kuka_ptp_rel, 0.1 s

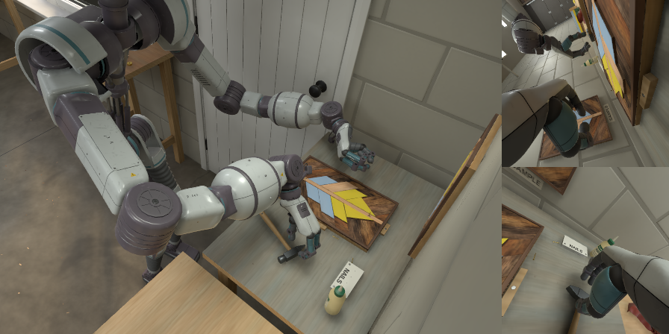R joints 88 32 -105 101 41 -91 108, 685 -123 912, -5 -14 -99, 84 -54 3, 42, tips 21 27 153, 34 89 154, 9 89 155. L joints 27 23 -4 87 100 -46 -150, 812 234 992, 98 -18 -12, 16 98 -15, 6, tips 24 -39 133, 26 -77 135, 9 -54 92. Torso joints 556. Base. Camera 787 -750 1897, -27 63 -73, 90 43 3

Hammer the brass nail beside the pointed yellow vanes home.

R: PTP_REL {A1 -0.47, A2 -0.10, A3 -0.08, A4 -0.28, A5 -0.43, A6 0.23, A7 0.15}
L: PTP_REL {A1 -0.04, A2 0.01, A3 0.01, A4 0.06, A5 0.00, A6 0.01, A7 0.01}
